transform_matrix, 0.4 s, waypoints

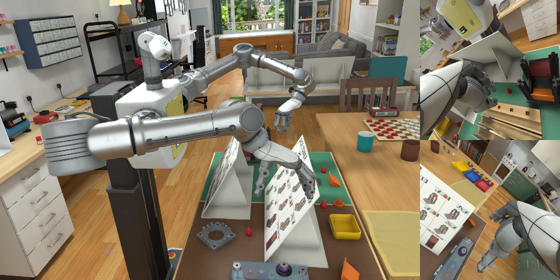R 496 -402 330, 0 0 -100, 100 8 0, 104, tips 9 -10 133, 25 112 135, 6 113 135, -11 113 131. L 535 302 202, -5 -5 -100, 77 63 -7, 13, tips 16 -36 134, 26 -65 136, 7 -65 136, -11 -44 71. Base. Camera 459 -1068 769, -18 90 -40, 98 16 -8
right matrix: -0.079 0.997 -0.003 0.496 0.997 0.079 -0.002 -0.402 -0.002 -0.003 -1.000 0.330; gripper: 0.104; thumb: 0.009 -0.010 0.133; index: 0.025 0.112 0.135; middle: 0.006 0.113 0.135; ring: -0.011 0.113 0.131
left matrix: -0.632 0.773 -0.054 0.535 0.775 0.630 -0.050 0.302 -0.004 -0.074 -0.997 0.202; gripper: 0.013; thumb: 0.016 -0.036 0.134; index: 0.026 -0.065 0.136; middle: 0.007 -0.065 0.136; ring: -0.011 -0.044 0.071
base: 0.000 0.000 0.000

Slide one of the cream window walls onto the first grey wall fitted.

right matrix: -0.079 0.997 -0.003 0.496 0.997 0.079 0.000 -0.403 0.001 -0.003 -1.000 0.329; middle: 0.007 0.113 0.135
left matrix: -0.181 0.981 -0.074 0.599 0.983 0.181 -0.011 0.274 0.002 -0.075 -0.997 0.136; index: 0.026 -0.066 0.136; middle: 0.007 -0.065 0.135
base: 0.000 0.000 -0.001
